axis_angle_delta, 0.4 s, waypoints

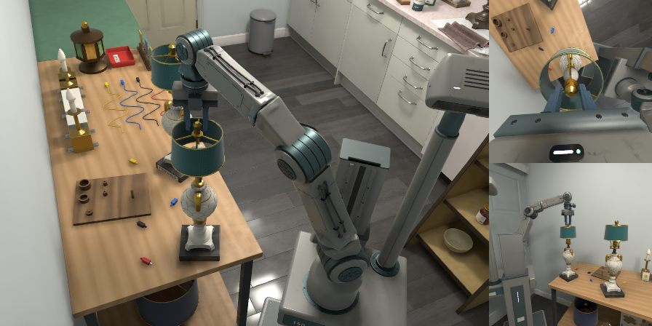R -43 -447 519, 0 0 -100, -31 95 0, 33. Base. Camera 798 -110 1204, -72 -17 -67, -28 96 5

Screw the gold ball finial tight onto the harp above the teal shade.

position: 0.0 0.1 0.0; rotation: 0.00 0.00 1.00 51.3
base: 0.0 0.0 0.0
